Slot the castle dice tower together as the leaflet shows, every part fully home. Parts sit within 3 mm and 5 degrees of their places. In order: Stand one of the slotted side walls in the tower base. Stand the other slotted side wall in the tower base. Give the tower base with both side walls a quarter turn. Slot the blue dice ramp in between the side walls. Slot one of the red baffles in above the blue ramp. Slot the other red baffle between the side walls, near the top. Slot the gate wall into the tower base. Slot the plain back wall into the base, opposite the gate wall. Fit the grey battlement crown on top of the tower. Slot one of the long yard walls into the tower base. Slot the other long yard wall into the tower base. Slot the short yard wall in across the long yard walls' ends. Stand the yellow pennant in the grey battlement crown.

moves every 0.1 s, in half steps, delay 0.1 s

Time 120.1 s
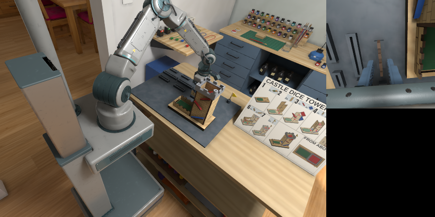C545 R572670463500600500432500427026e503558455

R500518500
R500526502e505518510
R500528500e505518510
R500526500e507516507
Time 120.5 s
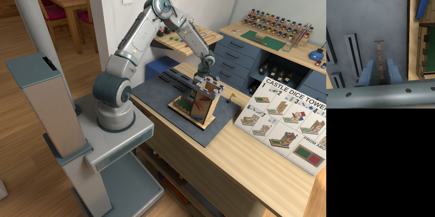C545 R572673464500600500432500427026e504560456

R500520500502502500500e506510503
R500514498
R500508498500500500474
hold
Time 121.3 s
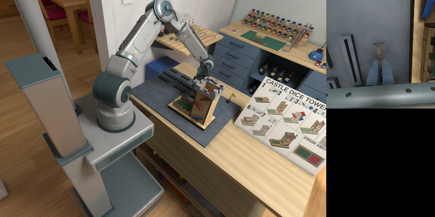C545 R572678464500600501432500427005e506563457

R500462500
R492448503500496500500
R482446504500488500500
R465448508500466500500
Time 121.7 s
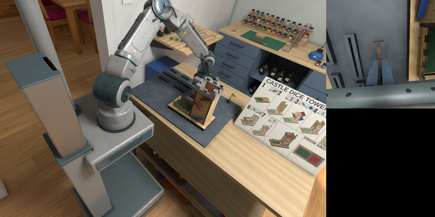C545 R571672464500600501433500426005e503559456

R450456507500444500500
R442470506500430500500
R442484504500424500500
R444498500500422500500
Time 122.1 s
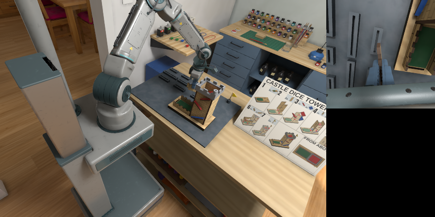C545 R562663465500600501461501408005e497549451

R443506496498422500500e484470478
R445512490498422500500e488476479
R446516484500422500500e496476476
R449520477500422502500e505478471
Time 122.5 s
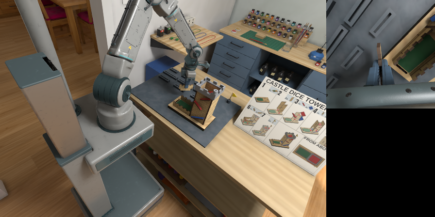C545 R551664464500600500515500401005e493542445

R454522469500424500500
R461522456500432500500
R466520445500444500500
R481516450500464500500
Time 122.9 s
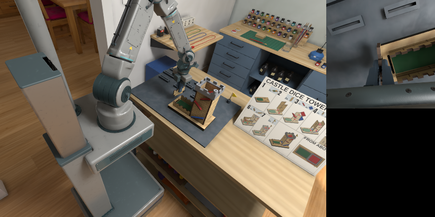C545 R541668458500600500563500422005e495538439

R492514463
R500508480
R501502492498500500500
R500500500
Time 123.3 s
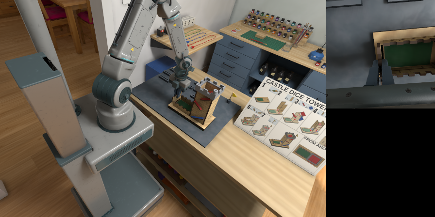C545 R539671450500600500574500433005e499536434

hold
hold
hold
R502500500
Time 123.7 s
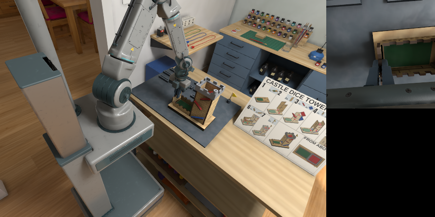C545 R539671450500600500575500433005e499536435

R504504498
R506508495
R504510498
R502510500
R500510500
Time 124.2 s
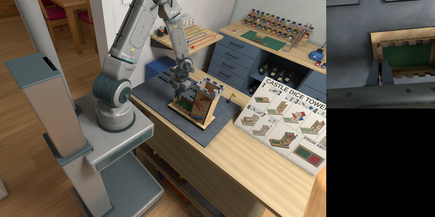C545 R540673450500600500575500433005e500537435

R500510500
R500510500
R500510500
R500510500
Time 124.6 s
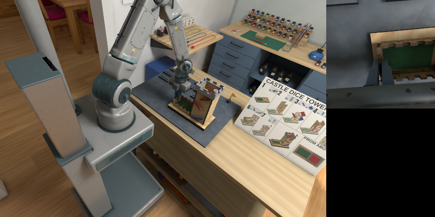C545 R540675450500600500575500433005e502538436

R500510500
R500510500
R500510500
hold
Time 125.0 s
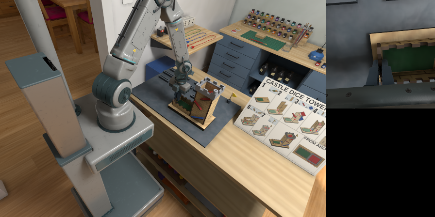C545 R540677450500600500575500433005e503540437

hold
R500504500500500500513
hold
hold
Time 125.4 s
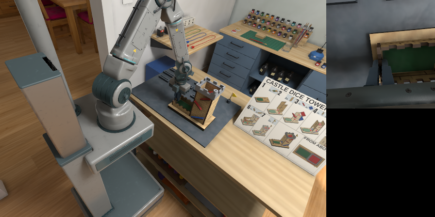C545 R540677450500600500575500433014e503540437

hold
R500496500
R500484500
R500468500500500500508
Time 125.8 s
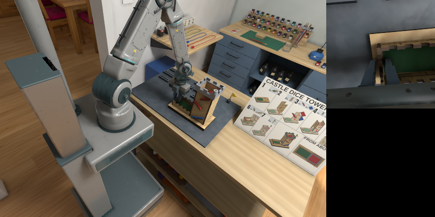C545 R540678450500600500575500433018e504540437

R502458500
R506456503
R525462509500504500500
R546466517500510500500
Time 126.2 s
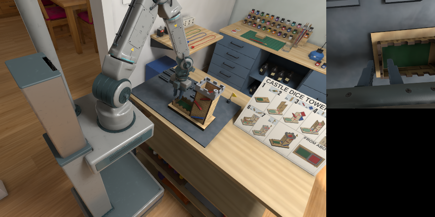C545 R540670450500600500575500433026e499536434

R571470525500522500500
R585474529500538500500
R593478528500552500500e522536536
R593482526500560500500
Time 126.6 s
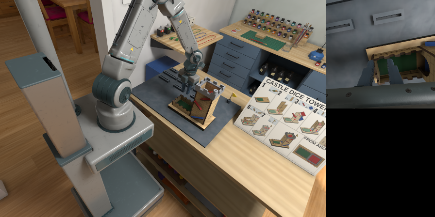C545 R553664454500600500564500423026e500538436

R593486525502564500500
R595488520502566502500
R596490516502568502500
R594492514500566502500
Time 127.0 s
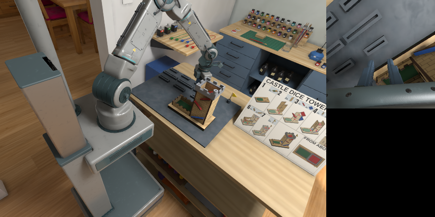C545 R572660459499600500524501403026e506547443

R595494508500566502500
R597494502500566502500
R596496496502568500500
R595496490502566500500
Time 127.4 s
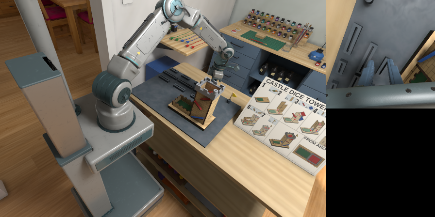C545 R591659461497600501478500403026e517559447

R599498488500560502500
R603502485500552502500
R595506488500536500500
R582506492502520500500
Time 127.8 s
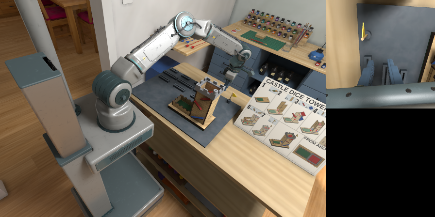C545 R612658459497600502439499420026e531573444

R558508498502508500500
R538512500
R516510502500500498500
hold
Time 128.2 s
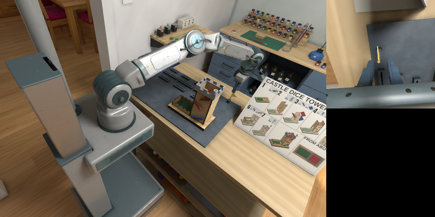C545 R624660458496600503432499427026e542586437

hold
hold
R500510500
R500520502
